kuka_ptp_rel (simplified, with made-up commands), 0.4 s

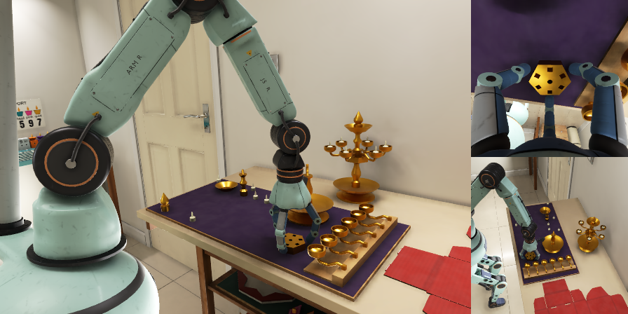R joints 35 26 120 12 26 67, 317 -241 31, 0 0 -100, -39 -92 0, 71, tips 0 -43 147, 38 22 147, -38 22 147. Torso joints 245. Base. Camera -299 -571 418, 76 60 -25, 60 -79 -6

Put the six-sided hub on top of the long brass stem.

PTP_REL {A1 0.01, A2 0.63, A3 -0.05, A4 0.25, A5 -0.54, A6 -0.28}
GRIP(41.4)
SET_thumb({thumb_x 0.0, thumb_y 22.5, thumb_z -7.6})
SET_index({index_x -27.6, index_y -16.1, index_z -11.7})
SET_middle({middle_x 27.4, middle_y -15.5, middle_z -11.7})
